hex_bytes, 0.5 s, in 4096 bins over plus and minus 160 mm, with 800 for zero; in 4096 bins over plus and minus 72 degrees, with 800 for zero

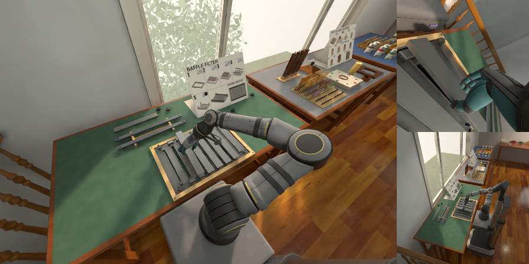R -47 591 390, -10 98 18, -89 -1 -46, 30, tips 13 18 104, 18 60 105, 3 61 105. Base. Camera 652, 0 76 65, 100 0 0

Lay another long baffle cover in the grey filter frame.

82080184E80280B7EBD0D800800800800800800800800800800800800
